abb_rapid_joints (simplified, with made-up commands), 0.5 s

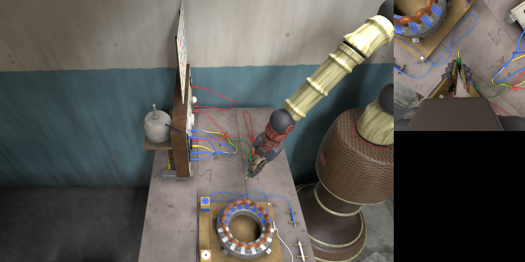R joints -19 9 35 98 -7 25 -20, 574 172 101, 23 2 -97, 69 -71 15, 9. Torso joints 229. Base. Camera 763 782 984, 3 -68 -73, -100 -1 -3
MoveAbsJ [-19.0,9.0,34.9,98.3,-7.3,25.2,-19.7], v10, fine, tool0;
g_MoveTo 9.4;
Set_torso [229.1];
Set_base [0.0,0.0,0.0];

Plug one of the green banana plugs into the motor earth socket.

MoveAbsJ [-23.2,28.1,30.8,72.9,-26.0,43.5,30.7], v300, fine, tool0;
g_MoveTo 0.3;
Set_base [-0.1,0.0,0.0];
